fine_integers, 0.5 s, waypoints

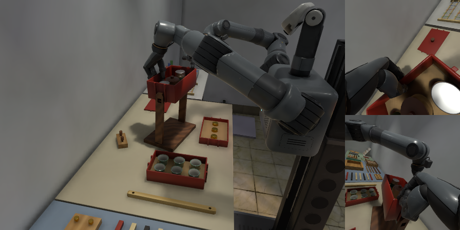R 442 -196 320, 4 49 -87, 70 61 37, 0, tips 23 44 81, 24 47 124, 6 44 75, -13 40 67. L 573 -128 256, -34 12 -93, -88 30 37, 1, tips 16 -35 123, 24 -53 124, 6 -52 122, -14 -43 56. Base. Camera 318 895 636, 16 -87 -46, -98 -20 4
44226,-19637,32014,-11158,-26781,-7231,0,2343,4353,8063,2350,4737,12382,560,4374,7515,-1307,3999,6710,57260,-12812,25647,16782,-23564,-4478,69,1596,-3532,12335,2399,-5254,12402,560,-5249,12208,-1360,-4323,5626,0,0,0

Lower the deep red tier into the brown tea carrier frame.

44054,-19554,30898,-11110,-26851,-7373,0,2352,4446,8067,2343,4758,12362,560,4382,7572,-1300,3998,6729,57085,-12786,26189,16688,-23442,-4768,0,1790,-5743,11485,2227,-3700,11633,560,-3866,11341,-1337,-4220,5615,2,0,-6
